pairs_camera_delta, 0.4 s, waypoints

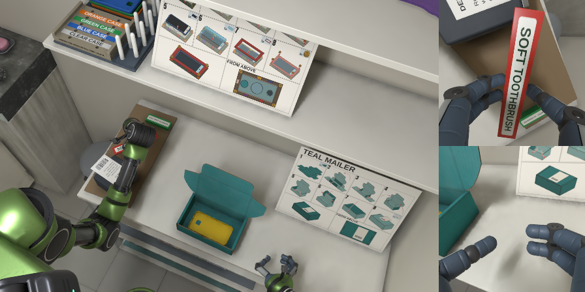R 193 382 1322, 2 -53 85, 100 7 2, 34, tips 0 -26 129, 12 24 130, -12 25 130. L -321 -13 1475, -14 36 92, -51 -82 25, 26, tips 0 26 145, 12 -16 147, -12 -18 145. Base. Camera 1407, 5 -50 -87

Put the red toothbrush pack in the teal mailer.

R: position x=+0 y=+0 z=+0 grip=+1 thumb thumb_x=+0 thumb_y=+0 thumb_z=+0 index index_x=+0 index_y=+0 index_z=+0 middle middle_x=+0 middle_y=+0 middle_z=+0 | L: position x=+68 y=+116 z=-83 rotation rx=+5.1 ry=+8.5 rz=+21.7 grip=-15 thumb thumb_x=+0 thumb_y=-7 thumb_z=-2 index index_x=+0 index_y=+12 index_z=-4 middle middle_x=+0 middle_y=+2 middle_z=-1 | base forward=+0 left=+0 turn_left=+0.0
